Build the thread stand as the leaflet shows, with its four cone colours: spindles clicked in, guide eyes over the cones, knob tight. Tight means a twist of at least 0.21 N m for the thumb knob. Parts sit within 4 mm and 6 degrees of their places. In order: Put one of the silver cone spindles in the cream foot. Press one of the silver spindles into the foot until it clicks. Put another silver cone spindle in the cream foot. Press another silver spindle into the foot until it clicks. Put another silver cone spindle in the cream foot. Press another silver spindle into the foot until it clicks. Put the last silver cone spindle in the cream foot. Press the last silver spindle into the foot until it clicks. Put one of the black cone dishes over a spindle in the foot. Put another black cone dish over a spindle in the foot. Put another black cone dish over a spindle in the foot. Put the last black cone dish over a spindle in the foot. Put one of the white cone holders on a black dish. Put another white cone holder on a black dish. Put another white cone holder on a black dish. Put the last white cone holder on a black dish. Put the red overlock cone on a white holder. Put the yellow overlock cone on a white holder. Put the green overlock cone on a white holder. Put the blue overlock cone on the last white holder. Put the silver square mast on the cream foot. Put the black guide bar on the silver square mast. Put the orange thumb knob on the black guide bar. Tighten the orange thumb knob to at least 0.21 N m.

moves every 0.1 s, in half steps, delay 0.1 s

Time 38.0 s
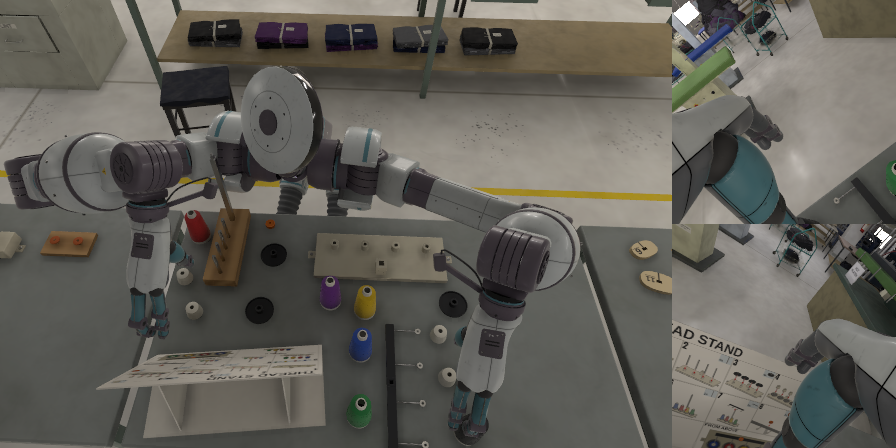C555 R424683337500600499483499402119t521486652i530630654m506630655e337682405 L555691300500600501517499599119t521514652i530370654m506370654e620708390

hold
R500496500 L500496500
R501488501e504504490 L501490501e494502492
R500478503e508504483 L500478503e493500487
R500470503e508496483 L500470503e492488489
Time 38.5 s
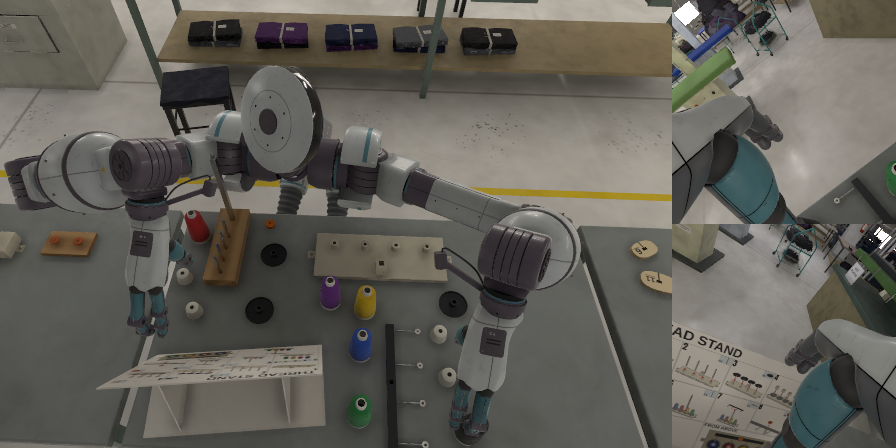C555 R424680337500600499482499402119t521486652i530630654m506630655e337682403 L555688300500600500517500599119t521514652i530370654m506370654e619708388

R500462503e508484489 L500462503e492478492
R501454504e511476492 L500452503e490468493
R501450501499500501500e516474490 L500448503500500500500e484468487
R501452499e514474491 L500450500e486470489
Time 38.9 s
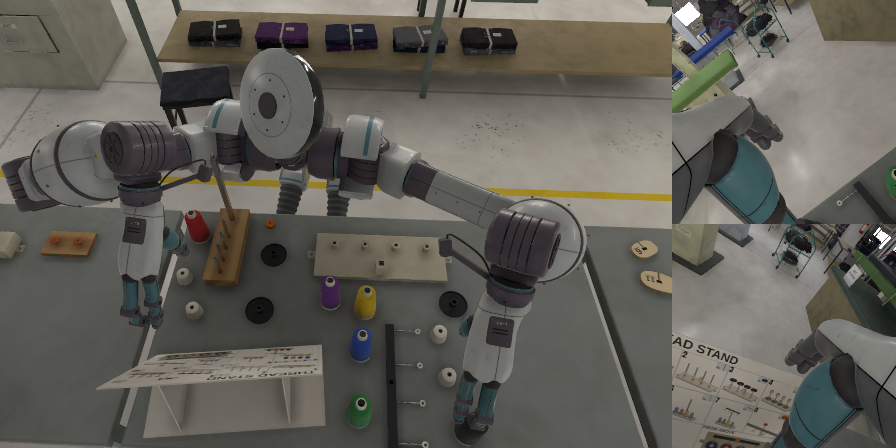C555 R424670338500600498482498402119t521486652i530630654m506630655e340678401 L555678301500600500517500599119t521514652i530370654m506370654e617702386

R500456500e510472496 L500456497e489468494
R500460500e507468501 L500460500e492464500
R501464501e506470503 L499464501499500499500e493470501
R501466501e506476500 L500466500e493472499
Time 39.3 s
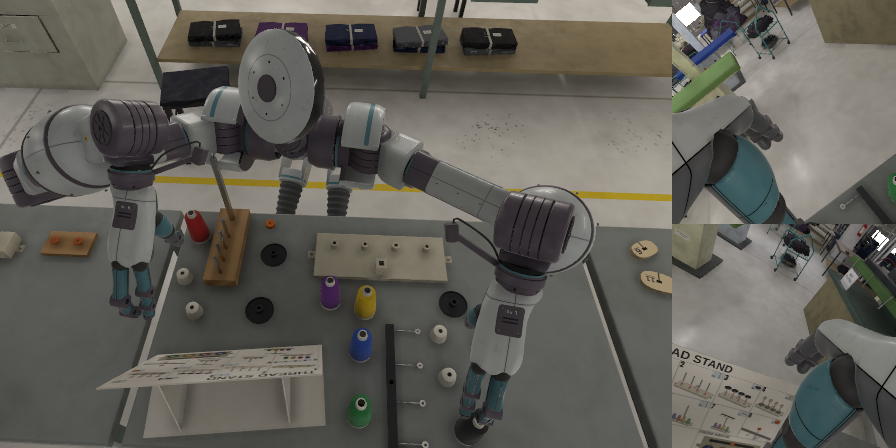C555 R424662338499600498482498402119t521486652i530630654m506630655e342672401 L555670301500600500517500599119t521514652i530370654m506370654e615695386

R500466500e507474499 L499466499e493470499
R499462499e506468500 L500460500e493464499
R500456500e507464501 L500456500e493460499
R500456500e507466501 L500456500e494462500
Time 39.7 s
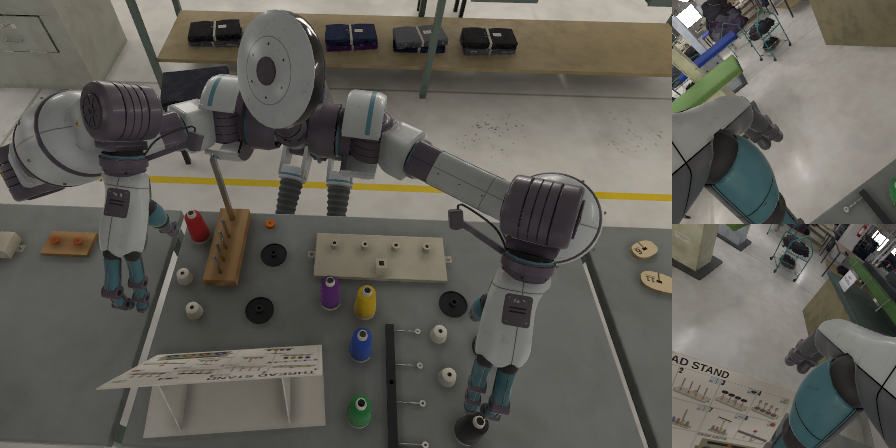C555 R424653338499600498482498402119t521486652i530630654m506630655e343665401 L555661301500600500517500599119t521514652i530370654m506370654e613688385

R500462500e507468501 L500460500e490466499
R499464499e506470500 L500462500e493468499
R500458497e508466500 L499460499e493464499
R501462499e507470499 L500462500e493466499
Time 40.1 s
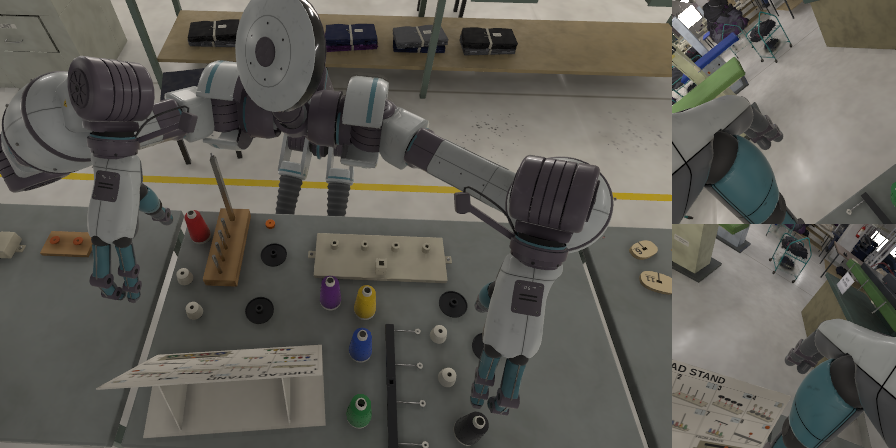C555 R424645338499600498482498402119t521486652i530630654m506630655e345658401 L555653301500600500517500599119t521514652i530370654m506370654e612680385

R501460501e507470499 L500460500e492466497
R500456500e506466500 L501456499e492462497
R499456499e508462500 L500456497e490462499
R499458499e507466499 L499456499e492462497
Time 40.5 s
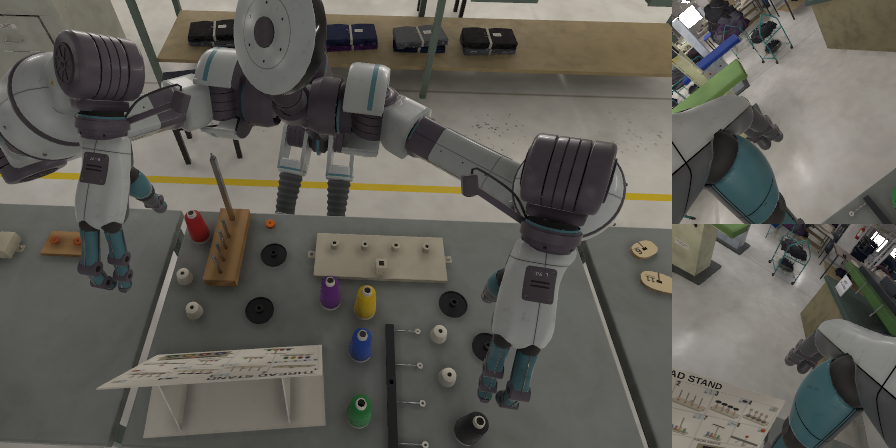C555 R424636338499600498482498402119t521486652i530630654m506630655e346651401 L555644301500600500517500599119t521514652i530370654m506370654e610673384

R500456500e508466497 L499456499e490462496
R500452500e510462499 L500454500e490462496
R501456499e508464500 L500456500e490464496
R501464499e506470500 L500464500e490470496
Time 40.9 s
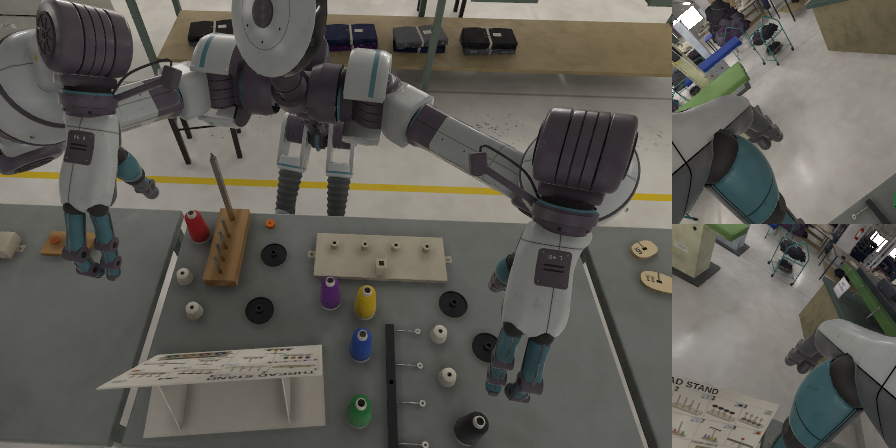C555 R424626338499600498482498402119t521486652i530630654m506630655e348644401 L555635300500600500517500599119t521514652i530370654m506370654e608665383

R501464499e504468501 L500464500e490470496
R499464499e503464503 L499462499e492468497
R500460500e501462504 L500460500e490466496
R500462500e500462506 L500462500e492466497
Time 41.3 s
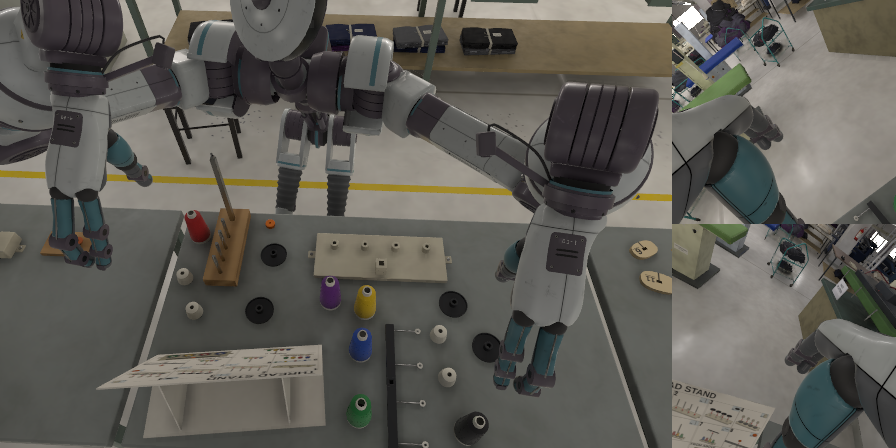C555 R424619337499600498482498402119t521486652i530630654m506630655e349637401 L555627300500600500517500599119t521514652i530370654m506370654e606658383

R500468500e500466506 L500470500e493472499
R499480499501500499500e499476504 L500480497e490484493
R499490496 L500490497503500500500e487494490
R499498496 L499500496e489504492
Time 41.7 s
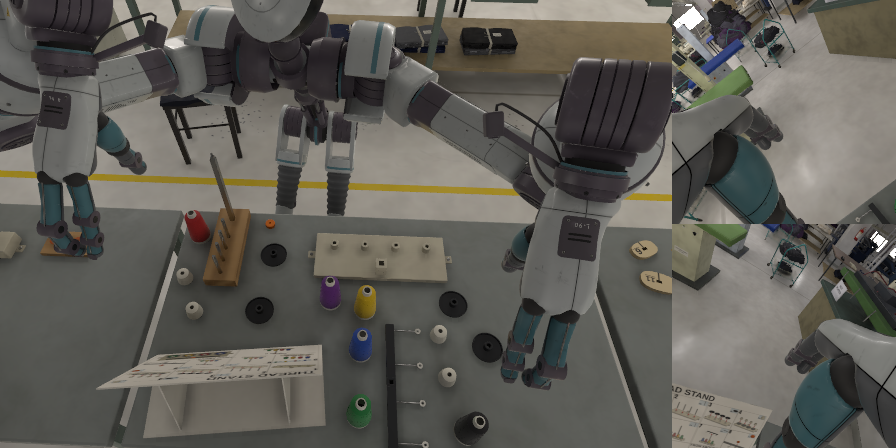C555 R424614337500600499482499402119t521486652i530630654m506630655e349632402 L555622300500600501517499599119t521514652i530370654m506370654e604655382

Re501500499 Le494502494
hold
hold
hold
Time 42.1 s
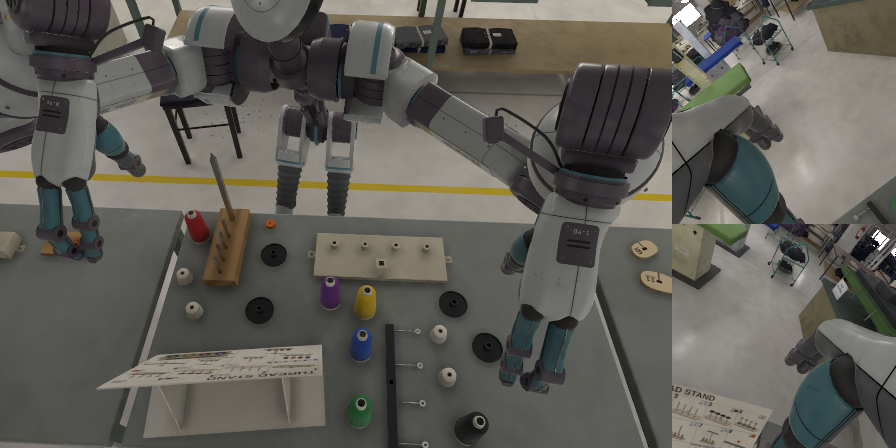C555 R424614337500600499482499402119t521486652i530630654m506630655e349632402 L555622300500600501517499599119t521514652i530370654m506370654e603655381

B498500501
B489499505
B475498511
B460497518
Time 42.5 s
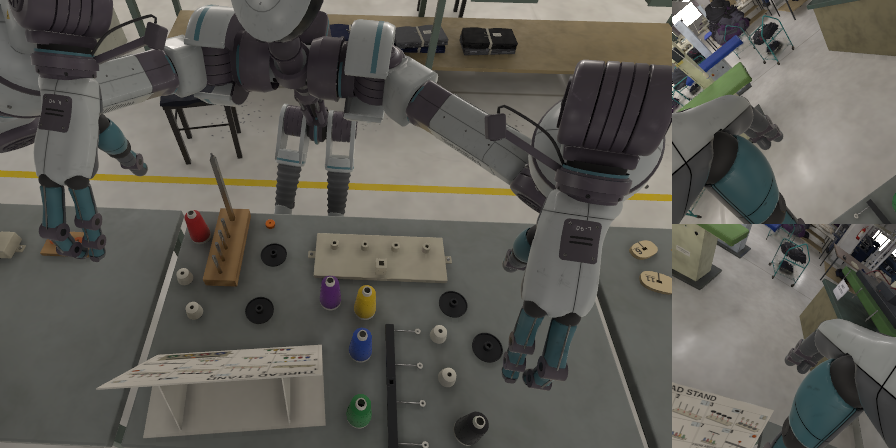C555 R426615338500600500484500401119t521486652i530630654m506630655e351632404 L558624303500600502516498599119t521514652i530370654m506370654e605655387

R504488518499500501500 B448496523
B441495526
B440494527
B445495525
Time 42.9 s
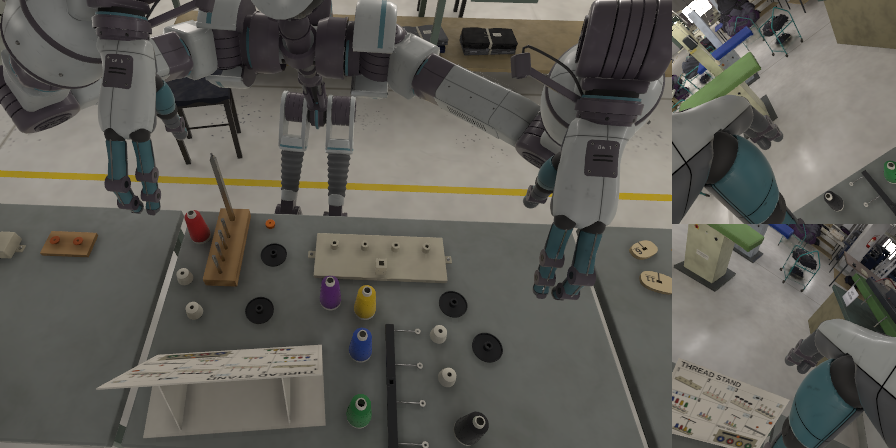C555 R441613361499600499491499400119t521486652i530630654m506630655e360631418 L575622336500600501509499600119t521514652i530370654m506370654e615655420

B454496521
B467497515
B482498508
hold
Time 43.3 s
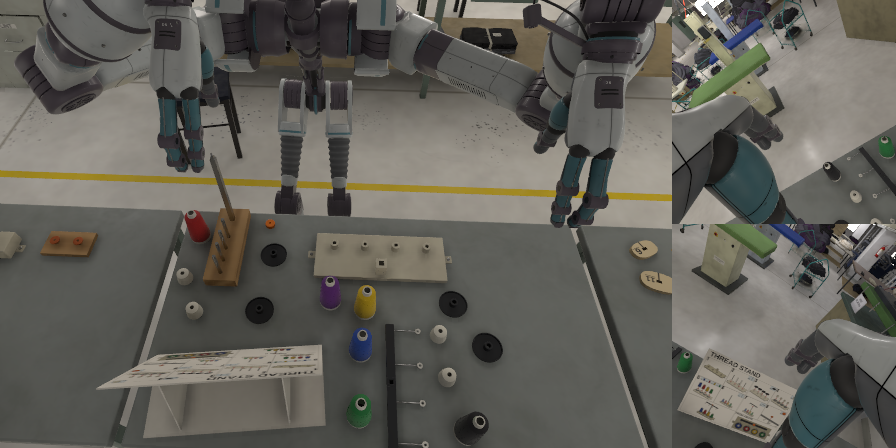C555 R448613376499600499496499400119t521486652i530630654m506630655e365632428 L583621356500600500504500600119t521514652i530370654m506370654e620655442

hold
R499506488
hold
hold
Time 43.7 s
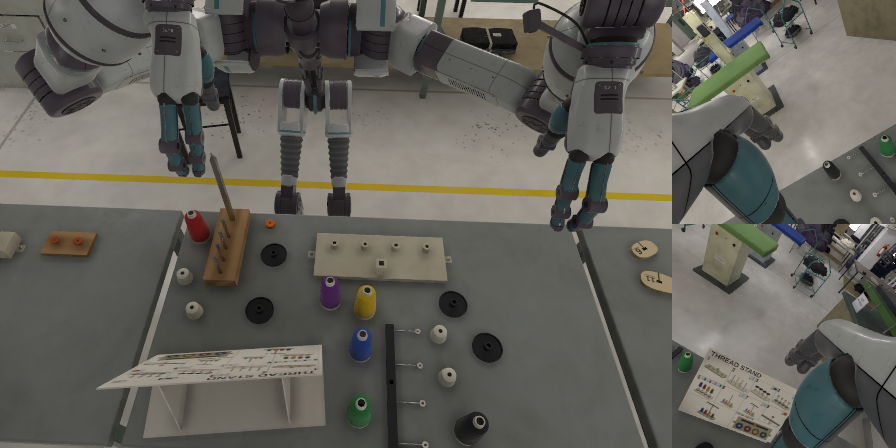C555 R448615372500600500495500400119t521486652i530630654m506630655e365632428 L583623353500600501504499600119t521514652i530370654m506370654e620655441

hold
hold
hold
hold
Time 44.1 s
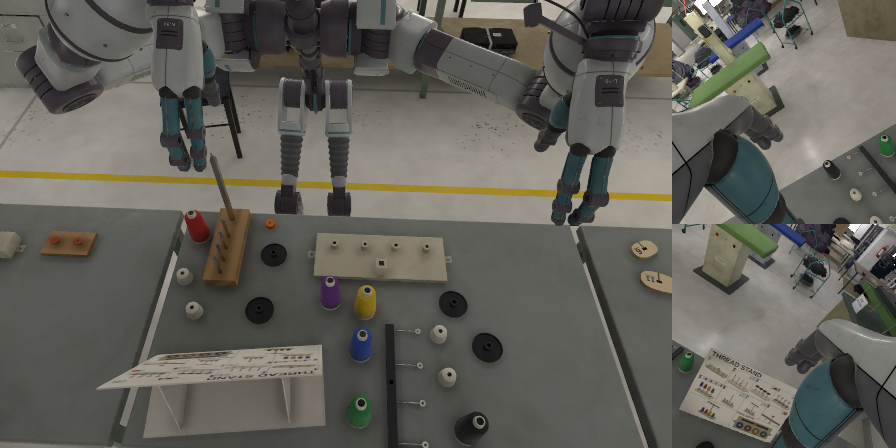C555 R448614374500600499496499400119t521486652i530630654m506630655e365632428 L583622355500600501504499600119t521514652i530370654m506370654e620655441

hold
E503499
E519495
E549487
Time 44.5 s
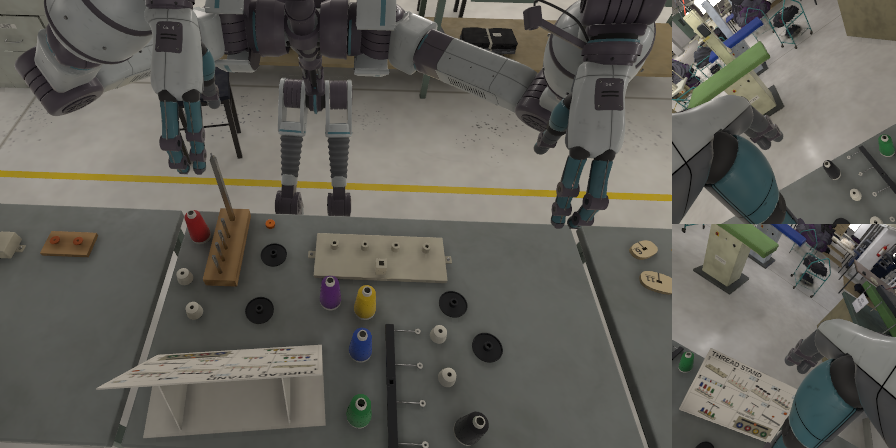C555 R448614374500600499495499400119t521486652i530630654m506630655e365632428 L583622355500600501504499600119t521514652i530370654m506370654e620655441

E584478
E615470
E634465
E639463
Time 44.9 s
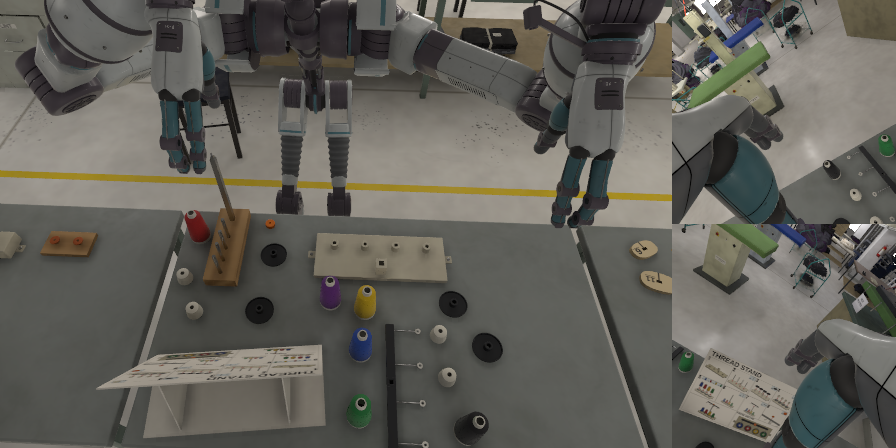C555 R448614374500600499495499400119t521486652i530630654m506630655e365632428 L583622354500600501504499600119t521514652i530370654m506370654e620655441

E629466
E603473
E567483
hold
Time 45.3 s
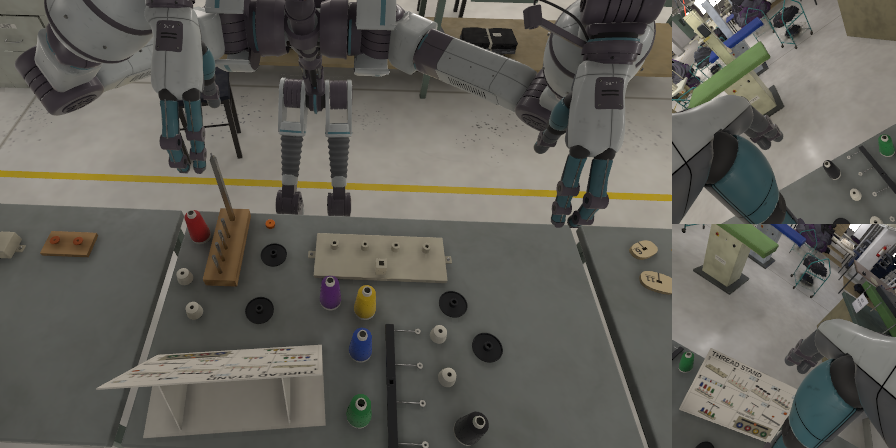C555 R448614374500600499495499400119t521486652i530630654m506630655e365632428 L583622354500600501504499600119t521514652i530370654m506370654e620655441

hold
hold
hold
hold
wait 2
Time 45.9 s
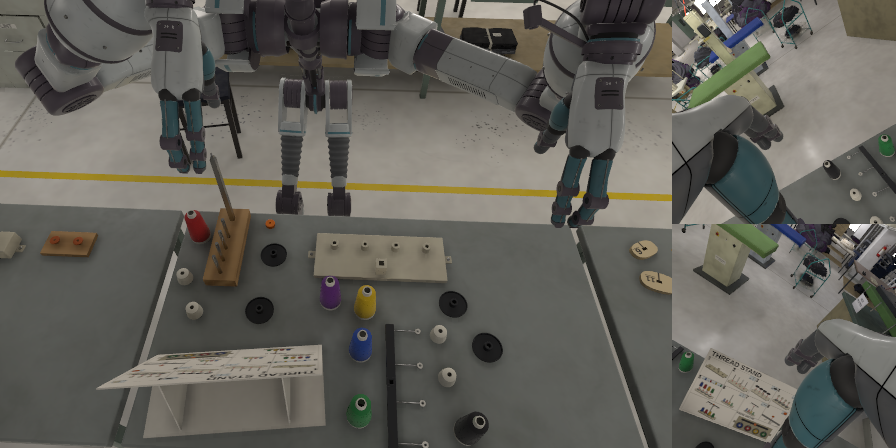C555 R448614374500600499495499400119t521486652i530630654m506630655e365632428 L583622354500600501504499600119t521514652i530370654m506370654e620655441

hold
Ri501500500m501500500
Ri503500500m502500500
Ri503500500m503500500
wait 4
R494524505500492500500t500501500i501496501m500499500e469500520
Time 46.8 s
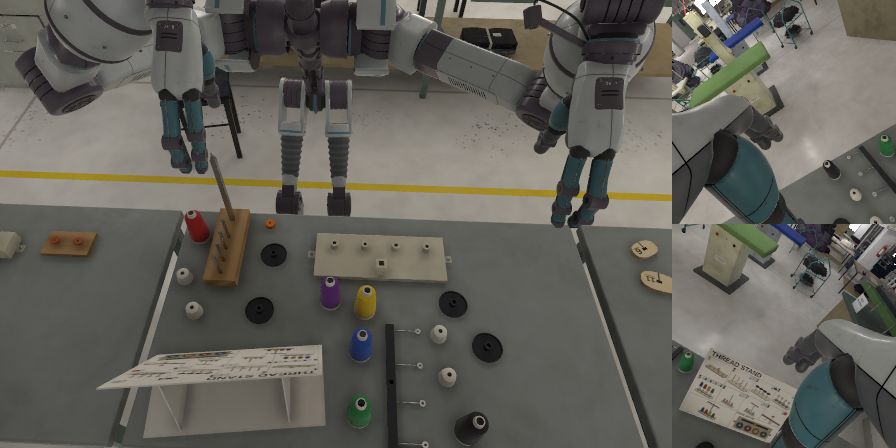C555 R448614374500600499495499400119t521486652i533629654m509630655e365632428 L583622354500600501504499600119t521514652i530370654m506370654e620655441

R488550511500484500500t500504501i501493501m500496500e437500541
R475578520500476500500t500507501i500490501m500492500e416512556
R472594525501468498500t500509501i500490500m500490500e415542553
R469608526501464498500t500510501i500490500m500489500e418572548
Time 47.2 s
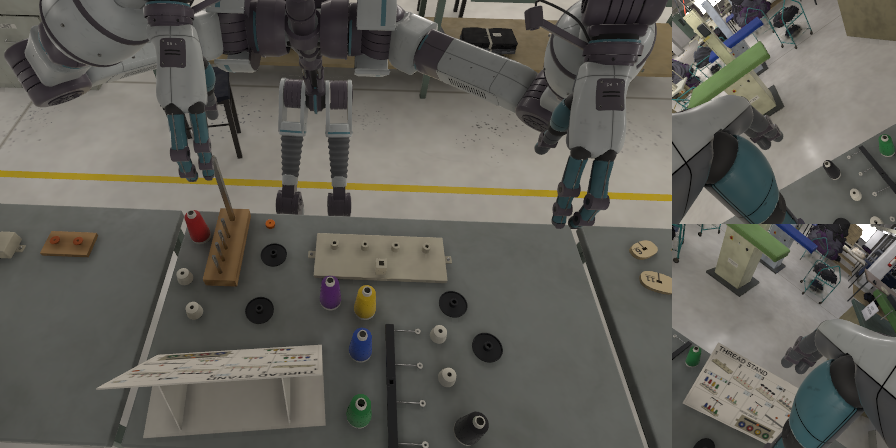C555 R445626377498600499509499400110t522492653i534620655m509624654e351635438 L583622354500600501504499600119t521514652i530370654m506370654e620655441

R472612525501464496500t500511500i500490500m500489500e428584543
R472612523503464497500t500511500i500490500m500489500e433584548
R472614525502464499500t500510500i500490500m500489500e438582552
R471612527502464499500t500510500i500490500m500489500e441578557
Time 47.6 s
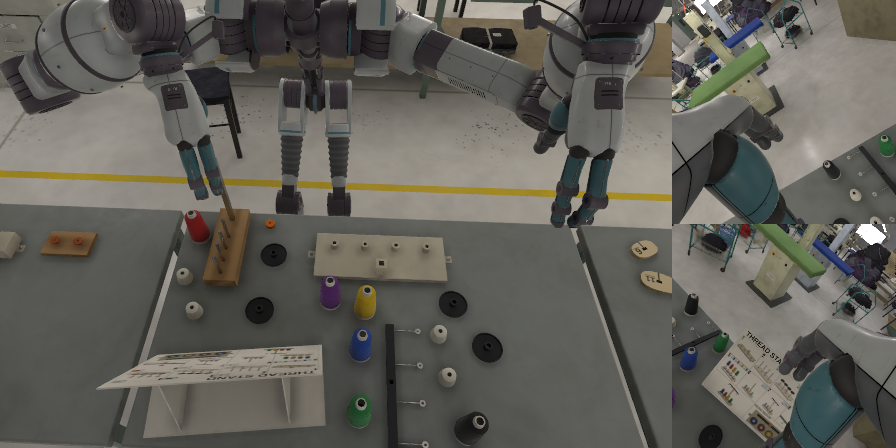C555 R440648382499600499534499406082t522506653i534607655m509610654e337651447 L583622354500600501504499600119t521514652i530370654m506370654e620655441

R472610529501464498500t500510500i500489500m500489500e446572561
R470612529501464498500t500510500i500489500m500489500e448566566
R471612527501464498500t500509500i500489500m500489500e452560569
R472612525502464499500t500509500i500489500m500489500e459552565
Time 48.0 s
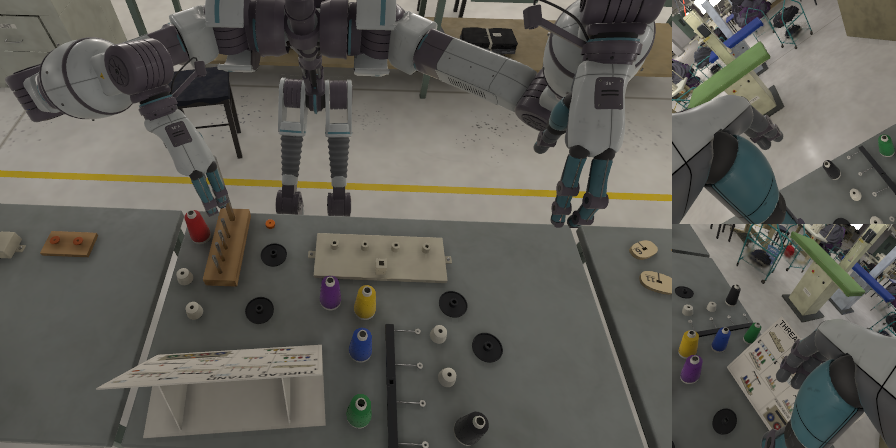C555 R434671387499600499557499418057t522518653i534593655m509596655e326665461 L583622354500600501504499600119t521514652i530370654m506370654e620655441

R472612525502464499500t500510500i500494500m500490500
R472610525501464498500t500510500i500495500m500495500
R471610527501464498500t500505500i500498500m500499500
R471610527502464499500t500506499i500494499m500495499
